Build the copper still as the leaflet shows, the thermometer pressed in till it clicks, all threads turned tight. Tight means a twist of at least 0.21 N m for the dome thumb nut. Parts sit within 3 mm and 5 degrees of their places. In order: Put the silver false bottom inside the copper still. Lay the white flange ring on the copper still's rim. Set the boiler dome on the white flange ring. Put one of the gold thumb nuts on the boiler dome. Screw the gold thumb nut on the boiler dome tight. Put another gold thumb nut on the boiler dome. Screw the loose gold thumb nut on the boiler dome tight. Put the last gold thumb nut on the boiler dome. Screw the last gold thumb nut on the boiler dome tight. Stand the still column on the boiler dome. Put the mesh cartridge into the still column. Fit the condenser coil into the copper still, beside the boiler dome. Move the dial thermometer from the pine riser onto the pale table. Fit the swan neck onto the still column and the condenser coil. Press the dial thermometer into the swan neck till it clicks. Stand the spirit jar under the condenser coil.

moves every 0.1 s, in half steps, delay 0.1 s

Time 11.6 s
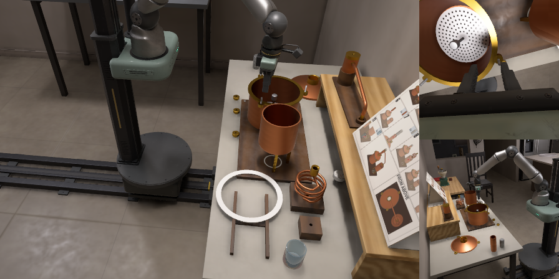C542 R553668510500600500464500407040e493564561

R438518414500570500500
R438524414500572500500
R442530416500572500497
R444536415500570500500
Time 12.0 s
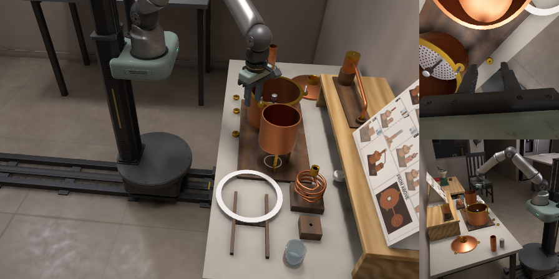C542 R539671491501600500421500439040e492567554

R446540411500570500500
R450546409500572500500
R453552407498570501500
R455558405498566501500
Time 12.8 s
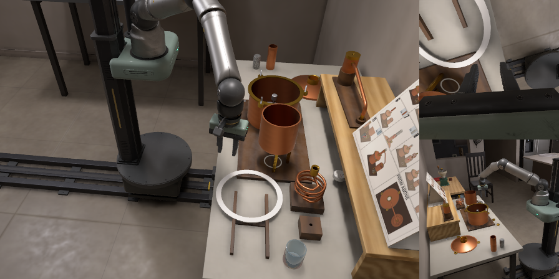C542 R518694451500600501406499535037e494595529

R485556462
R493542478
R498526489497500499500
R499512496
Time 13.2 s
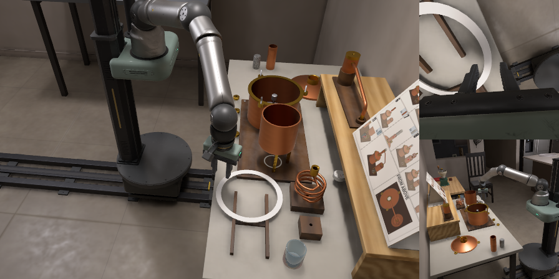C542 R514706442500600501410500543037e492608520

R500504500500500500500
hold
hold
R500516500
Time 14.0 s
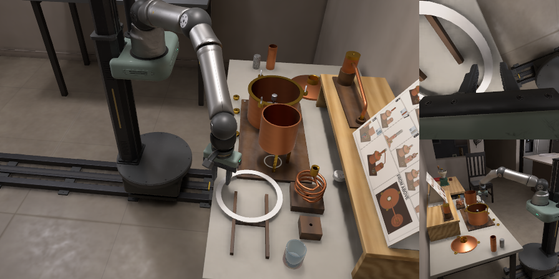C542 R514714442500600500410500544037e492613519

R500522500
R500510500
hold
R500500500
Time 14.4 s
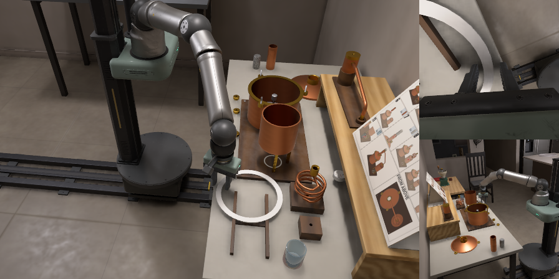C542 R514719442500600500410500544037e492617518

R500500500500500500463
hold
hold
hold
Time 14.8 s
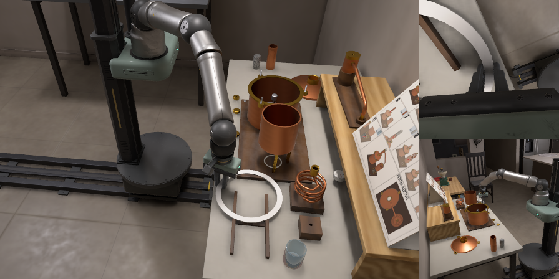C542 R514719442500600500410500544014e492617518

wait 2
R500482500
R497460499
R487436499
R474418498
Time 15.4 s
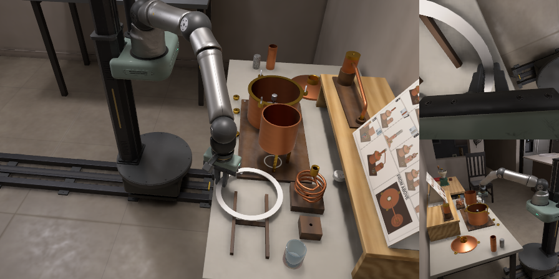C542 R514715441500600500410500544015e492614519

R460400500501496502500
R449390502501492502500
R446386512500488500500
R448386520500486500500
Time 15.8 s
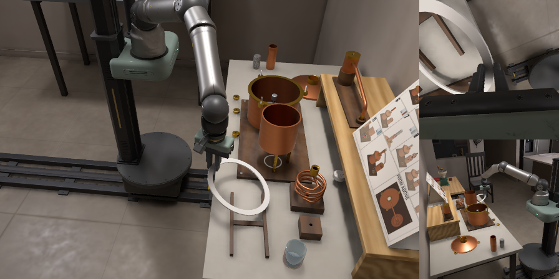C542 R506694442500600500409500541015e488598522

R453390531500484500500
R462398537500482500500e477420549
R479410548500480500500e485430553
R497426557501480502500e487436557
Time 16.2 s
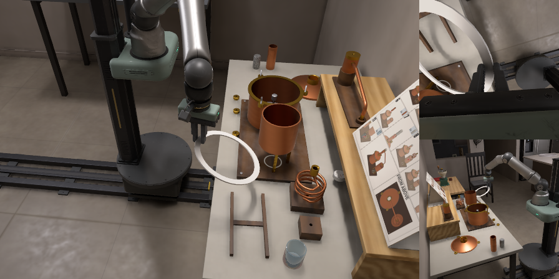C542 R496670448500600499404500529015e482579531

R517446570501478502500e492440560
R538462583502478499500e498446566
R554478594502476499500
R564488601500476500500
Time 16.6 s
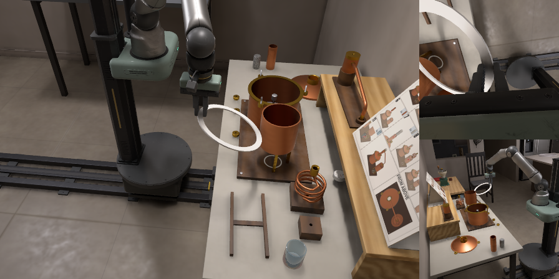C542 R499658463500600500401500513015e480565545

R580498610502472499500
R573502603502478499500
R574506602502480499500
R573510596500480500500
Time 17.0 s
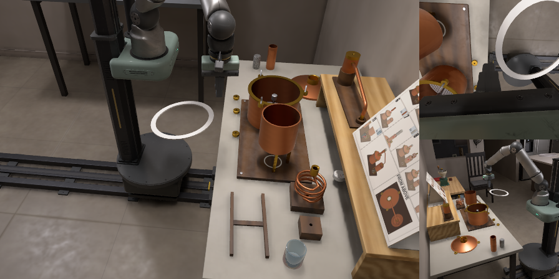C542 R514656485500600500400500495000e481557560

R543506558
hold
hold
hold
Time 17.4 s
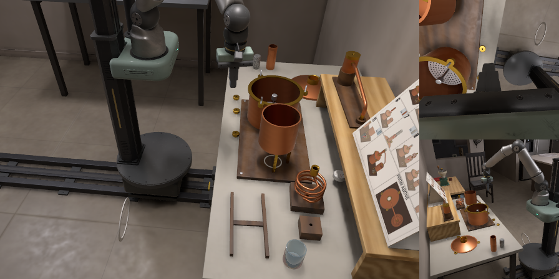C542 R523658498500600499401500487000e482555566

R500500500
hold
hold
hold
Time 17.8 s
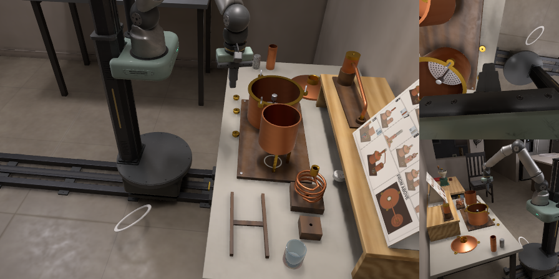C542 R523658498500600500401500487000e482555566

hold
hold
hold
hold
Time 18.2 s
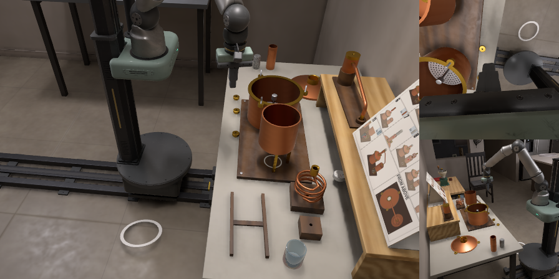C542 R523658498500600500401500487000e482555566

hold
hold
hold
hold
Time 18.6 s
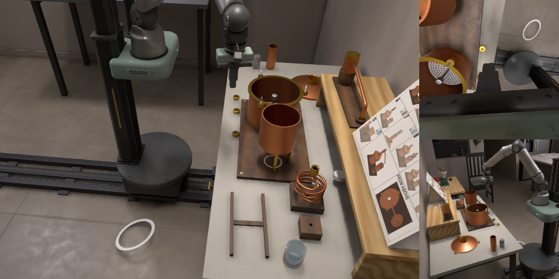C542 R523658498500600500401500487000e482555566

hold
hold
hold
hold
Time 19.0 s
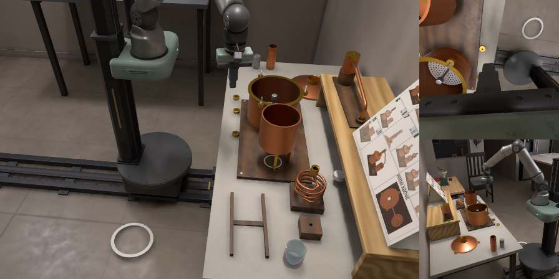C542 R523658498500600500401500487000e482555566

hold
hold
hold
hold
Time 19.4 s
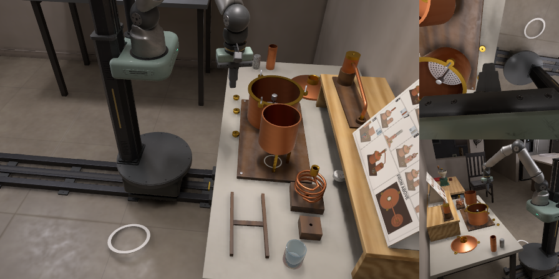C542 R523658498500600500401500487000e482555566

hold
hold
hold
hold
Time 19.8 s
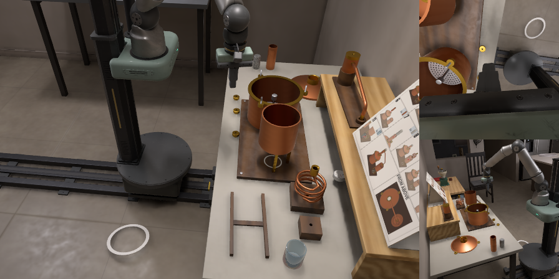C542 R523658498500600500401500487000e482555566

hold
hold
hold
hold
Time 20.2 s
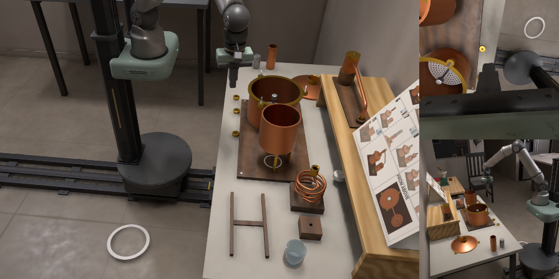C542 R523658498500600500401500487000e482555566

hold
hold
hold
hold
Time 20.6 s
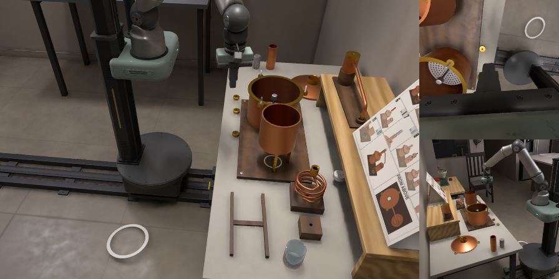C542 R523658498500600500401500487000e482555566

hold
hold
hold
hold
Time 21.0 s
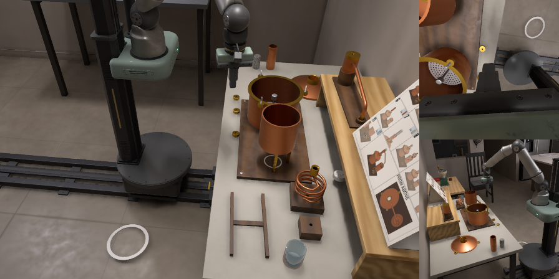C542 R523658498500600500401500487000e482555566

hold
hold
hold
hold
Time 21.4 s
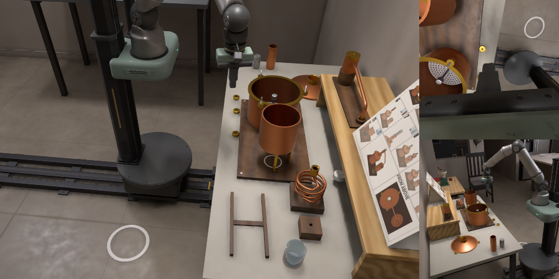C542 R523658498500600500401500487000e482555566

R483504497
R465510490
R439522483
R419536479500498500500
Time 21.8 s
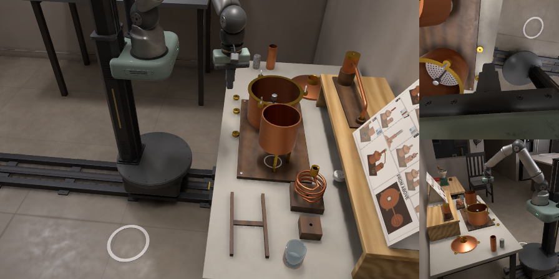C542 R519659497500600500401500487000e480555566

R407550479500494500500
R402560483500492500510
R401568484500490500508
R402572483500488500512
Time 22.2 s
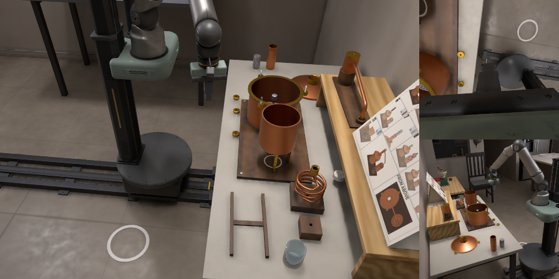C542 R500669493500600500401500483000e476555560

R405574486498486501500
R406574488498486501506
R406574488500484500500
R406576488500484500506
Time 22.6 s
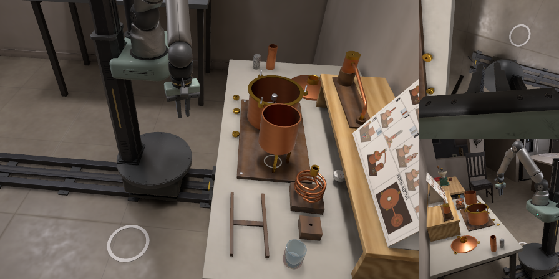C542 R479685490500600499404500473017e471558549

R407576487500484500500
R409576488500482500505
R407576487500482500500
R406574488500482500506
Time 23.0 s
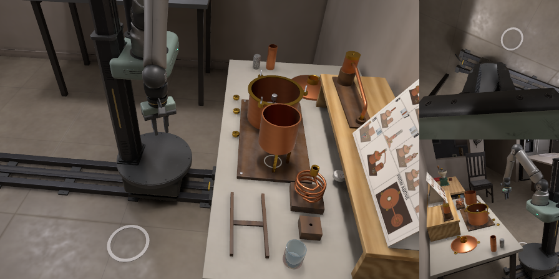C542 R458702487501600500408500461028e461566533

R406576488500482500500
R407576489500482500504
R409576488498482501500
R409576488498484501500
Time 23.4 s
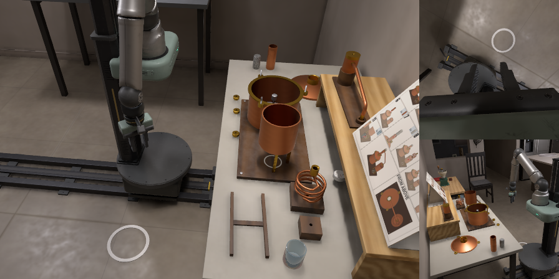C542 R438719484501600500414501449038e445577519

R409576488500484500500
R407576487500484500500
R409578488500486500500
R410578490500488500500
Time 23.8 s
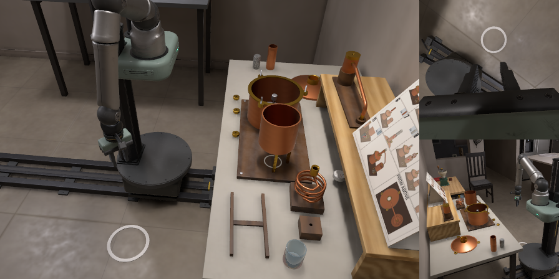C542 R417736482500600500421501438038e427592510

R411580489498488501500
R413580488498490501500
R420580491500494500500
R426580493500496500500
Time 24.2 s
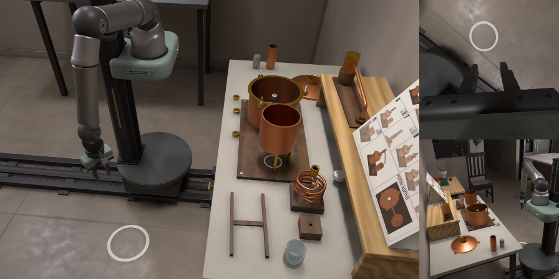C542 R398754479500600500427500431038e410610507

R442572495498498501500
R457558497
R474542498
R484530498
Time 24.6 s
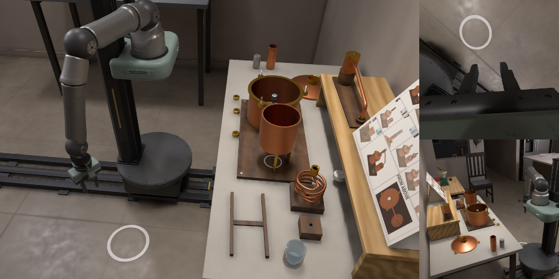C542 R385769478500600500429500430038e400627508

R493514500
hold
hold
hold
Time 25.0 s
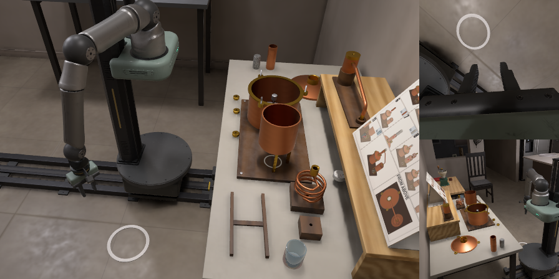C542 R382773478500600500429500430038e398631508

R500500500
R500504500
R500510500e503512498
R500516500e503518498
R500522500e500522500
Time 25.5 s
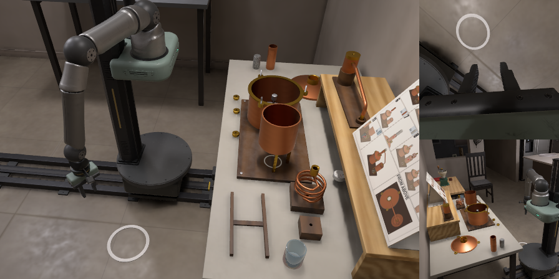C542 R382775478500600500429500430038e399632508

R500528500e500528500
R500536500e500536500
R500540500e500540500
R500546500e500546500
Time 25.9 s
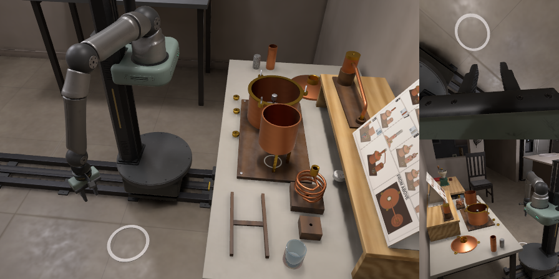C542 R382783478500600500429500430038e399640508

R500552500e500552500
R500550500e500550500
R500546500e500546500
R500544500e500544500
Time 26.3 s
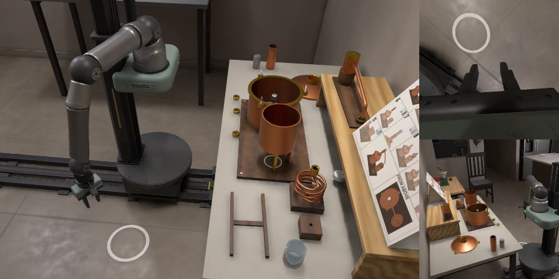C542 R382793478500600500429500430038e399649508

R500542500e500542500
R500540500e500542500
R500542500e500542500
R500544500e500544500
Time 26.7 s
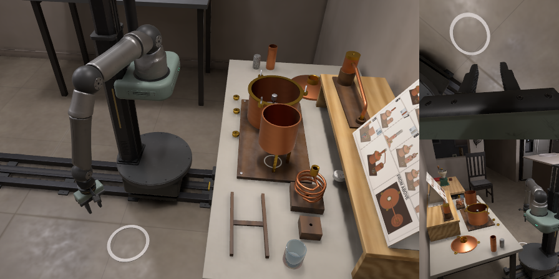C542 R382802478500600500429500430038e399659508

R500544500e500544500
R500540500e500540500
R500538500e500538500
R500538500e500538500
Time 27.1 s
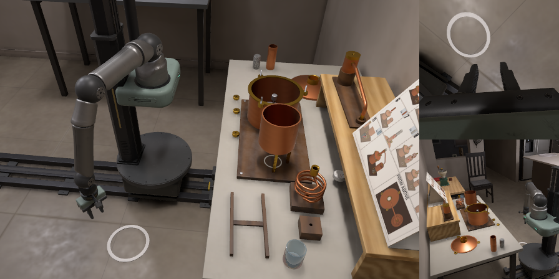C542 R382812478500600500429500430038e399668508

R500538500e500538500
R500534500e500534500
R500532500e500532500
R500532500e500532500
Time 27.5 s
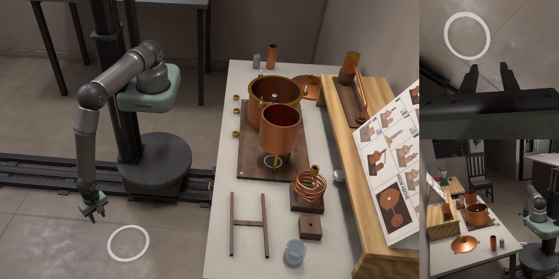C542 R382820478500600500429500430038e399676508

R500532500e500532500
R500530500e500530500
R500530500e500530500
R500528500e498528501
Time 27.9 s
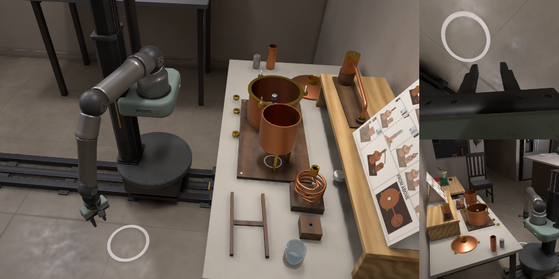C542 R382827478500600500429500430038e399685508

R500532500e500532500
R500536500e500536500
R500534500e500534500
R500530500e500530500
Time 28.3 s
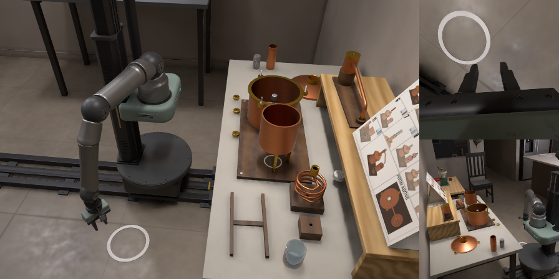C542 R382834478500600500429500430038e399690508

R500530500e500530500
R500530500e500530500
R500528500e500530500
R500538500e500538500
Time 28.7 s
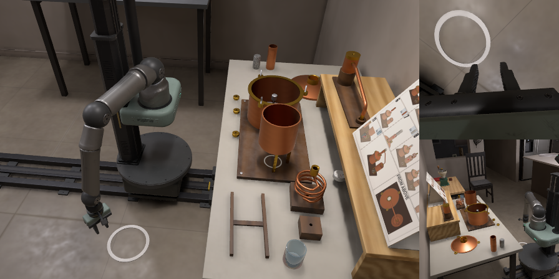C542 R382840478500600500429500430038e399697508

R500544500e500544500
R500542500e500542500
R500538500e500538500
R500538500e500538500
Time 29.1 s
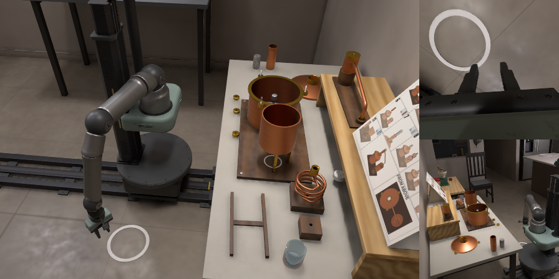C542 R382849478500600500429500430038e399706508

R500536500e500536500
R500534500e500534500
R500532500e500534500
R500538500e500538500
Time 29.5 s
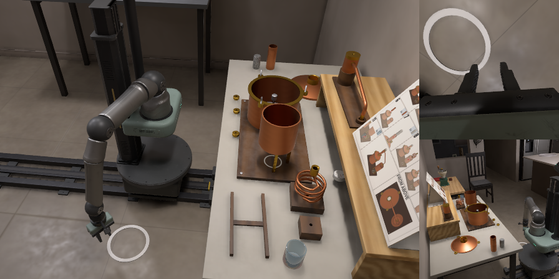C542 R382857478500600500429500430038e399714508

R500542500e500542500
R500540500e500540500
R500536500e500536500
R500530500e501530502
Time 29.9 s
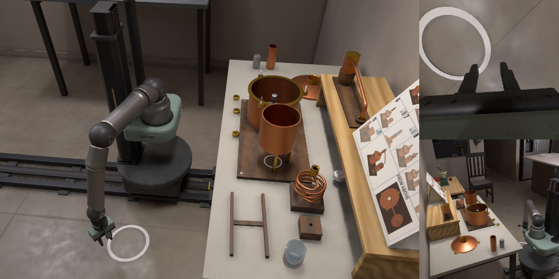C542 R382866478500600500429500430038e399722508

R500524500e500526500
R500518500
R500510500e500510500
hold
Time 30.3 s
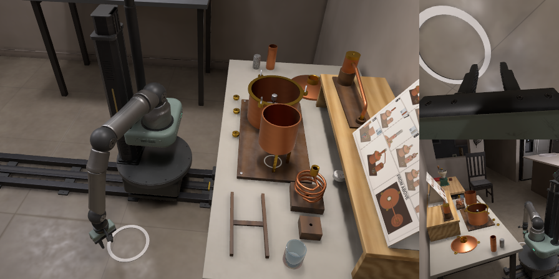C542 R382870478500600500429500430038e399728508

hold
R500504500
R500518500
R503532501
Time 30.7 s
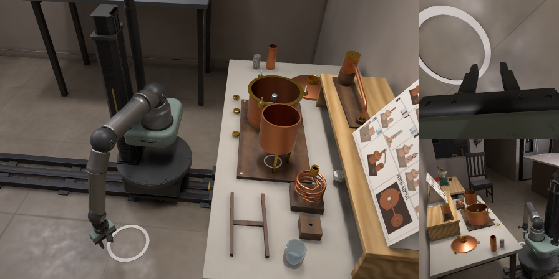C542 R382871478500600500429500430038e399728508

R503546501
R503556501
R503560501
R503558501
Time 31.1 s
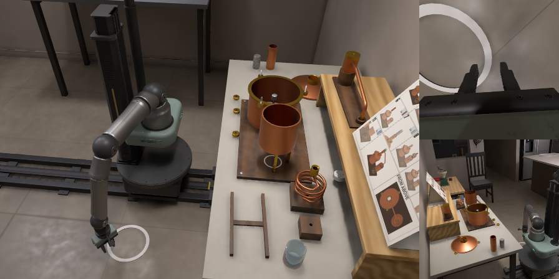C542 R383884478500600500429500430038e399741508

R503552501
R503544501
R502532499
R500520500
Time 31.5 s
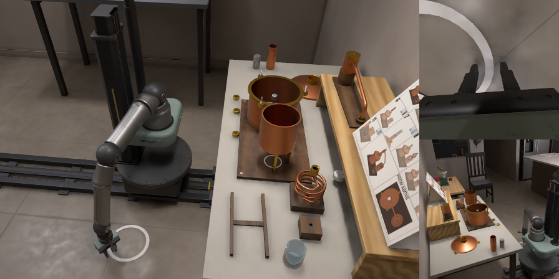C542 R384893478500600500429500430038e400749509

R500510500
hold
hold
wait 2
R500504500
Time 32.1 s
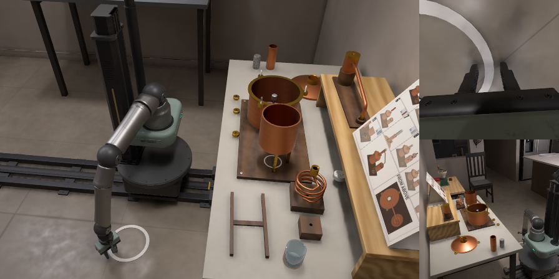C542 R384894478500600500429500430038e400752509

R500508500
R500508500
R500506500
R500506500
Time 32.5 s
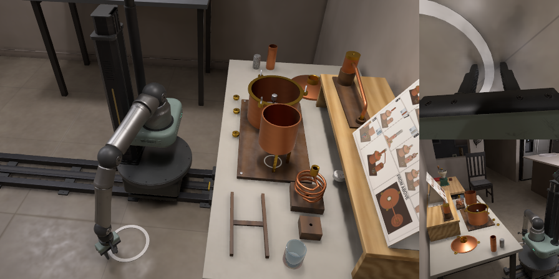C542 R384896478500600500429500430038e400754510

R500506500
R500500500
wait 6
R500500500500500500462
hold
hold
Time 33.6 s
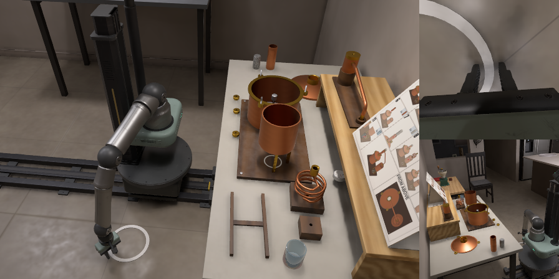C542 R384896478500600500429500430017e400754510

hold
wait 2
R500498500
R500494500e498494501
R500486500e498488501
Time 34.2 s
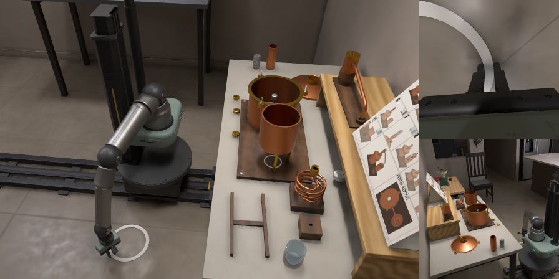C542 R384896478500600500429500430015e400754510

R500480500e500480500
R500474500e500476500
R500466500e500468500
R500460500e500462500
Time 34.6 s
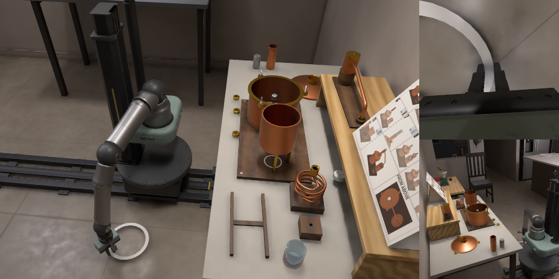C542 R384890478500600500429500430015e400749510

R500458500e500458500
R500452500e499452498
R500448500e498448497
R500456500e497456499
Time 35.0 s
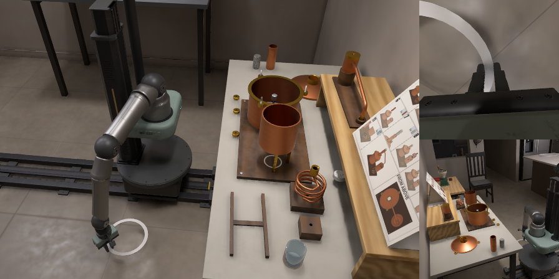C542 R383880478500600500429500430015e400740509

R501464502e498464501
R500464500e500464500
R500464500e500464500
R500464500e500466500
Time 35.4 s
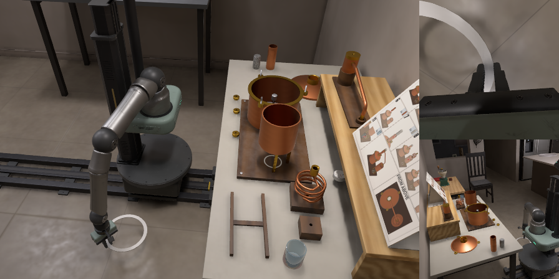C542 R383872478500600500429500430015e400730509

R500462500e500462500
R500464500e500466500
R500462500e498462501
R500460500e498462501
